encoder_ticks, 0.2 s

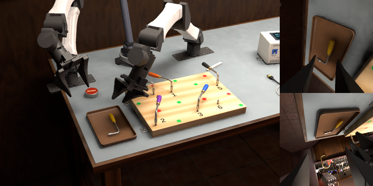R joints -30 -38 143 36 51 -30, 296 -332 116, 75 29 -60, -29 95 10, 75. L joints 51 54 43 50 76 56, 369 -206 84, 14 -56 -81, 4 82 -57, 44. Camera 1459 -621 877, -76 35 -55, 42 91 -1
1708,1611,3670,2457,2633,1710,75,2630,2660,2538,2618,2911,2683,44

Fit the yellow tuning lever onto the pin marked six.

1708,1611,3670,2457,2633,1710,75,2633,2667,2532,2617,2914,2684,44
